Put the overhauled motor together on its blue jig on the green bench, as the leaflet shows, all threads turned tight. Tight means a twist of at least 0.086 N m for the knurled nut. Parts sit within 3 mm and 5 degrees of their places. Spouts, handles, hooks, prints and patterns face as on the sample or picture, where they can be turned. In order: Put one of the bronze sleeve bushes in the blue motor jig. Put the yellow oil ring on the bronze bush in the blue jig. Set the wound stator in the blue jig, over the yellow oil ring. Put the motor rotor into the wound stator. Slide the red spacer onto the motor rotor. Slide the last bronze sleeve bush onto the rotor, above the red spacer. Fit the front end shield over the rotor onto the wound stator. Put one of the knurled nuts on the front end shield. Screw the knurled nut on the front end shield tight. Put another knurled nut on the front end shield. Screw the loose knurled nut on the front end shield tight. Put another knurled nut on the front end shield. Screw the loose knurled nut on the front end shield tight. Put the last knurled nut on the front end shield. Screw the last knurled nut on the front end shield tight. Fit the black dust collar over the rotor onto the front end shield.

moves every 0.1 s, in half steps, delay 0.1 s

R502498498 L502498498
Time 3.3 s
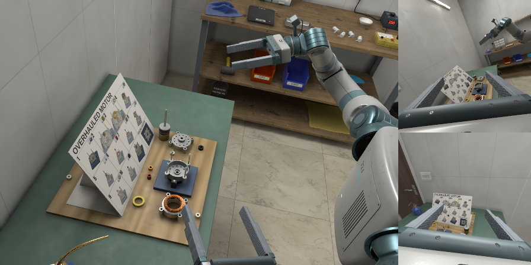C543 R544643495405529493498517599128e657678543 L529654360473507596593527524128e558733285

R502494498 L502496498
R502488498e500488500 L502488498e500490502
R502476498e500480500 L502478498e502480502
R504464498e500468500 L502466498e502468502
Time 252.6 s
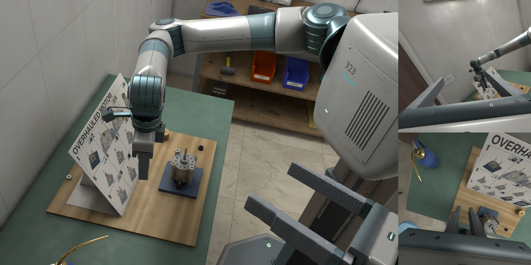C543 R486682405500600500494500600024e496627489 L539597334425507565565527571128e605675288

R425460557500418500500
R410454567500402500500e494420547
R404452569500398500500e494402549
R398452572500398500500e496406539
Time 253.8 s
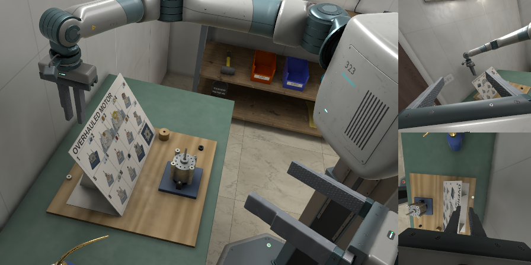C543 R433668434501600500403501523024e493604495 L539597334425507565565527572128e605675287

R434568522500490504500
R459586514
R476594506
R488598503
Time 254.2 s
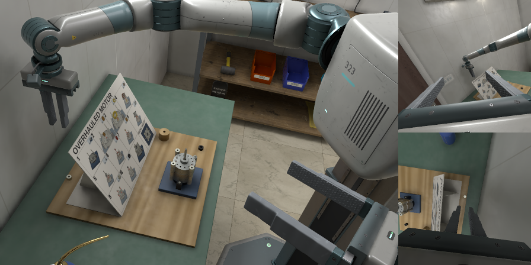C543 R424681437501600500402501519024e492610489 L539597334425507565565527571128e605675287

R492596503
R494584501
R496566500
R500540500
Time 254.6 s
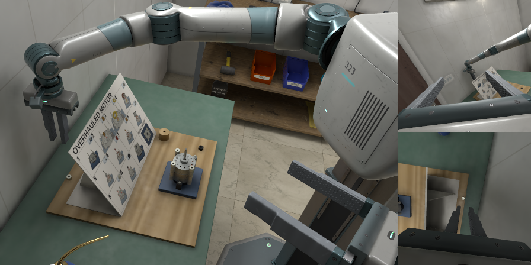C543 R422696438500600500402500519024e493617485 L539597334425507565565527571128e605675287

R502518500
hold
hold
hold
R500514500
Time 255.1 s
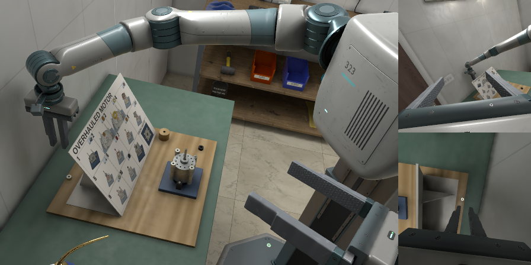C543 R422699438500600500402500519024e493618485 L539597334425507565565527571128e605675287

R496530500
R496550500
R496560500
R498566500
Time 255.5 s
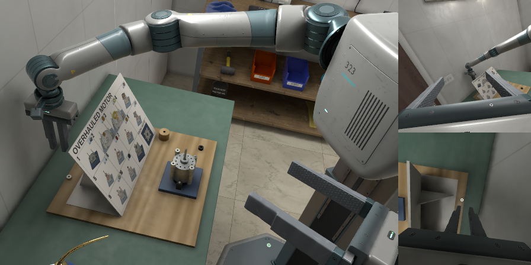C543 R421704438500600500402500519024e493622481 L539597334425507565565527571128e605675287

R502568500
R502568502
R506568499
R510562501
